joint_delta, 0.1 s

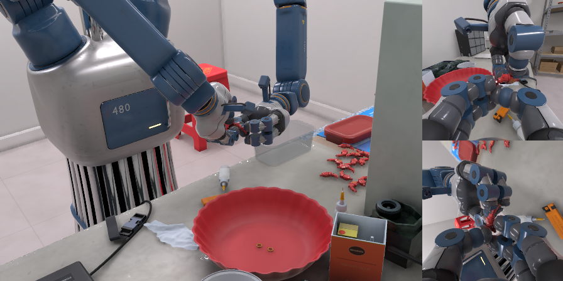R joints 0 67 7 80 22 53 53, 483 55 152, -30 66 -69, 35 -59 -73, 0, tips 0 -12 107, 15 11 113, -15 5 109. L joints 34 73 9 92 -109 -64 101, 505 90 132, 35 -94 -4, -94 -35 -1, 0, tips 0 9 107, 16 -6 110, -15 -5 110. Torso joints 235. Camera 1147 -444 519, -74 51 -43, 59 80 -7

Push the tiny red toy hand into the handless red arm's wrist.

Rt500502499i498491493m500500500 L500499499500499499501501t500498498i499501499m500501499
